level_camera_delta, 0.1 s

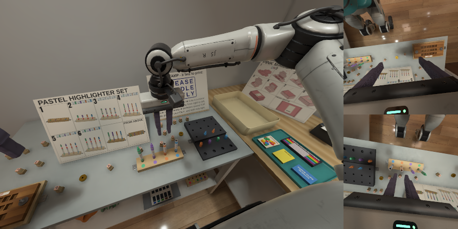R -30 344 290, -1 100 0, -95 -1 -31, 26. L -398 219 107, 0 100 0, -94 0 -33, 128. Base. Head -19 42. Camera 1312, 0 67 74, 100 0 0

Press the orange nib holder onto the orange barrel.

R548503523500500499500 L500500500500500500500 B500500500 E501500
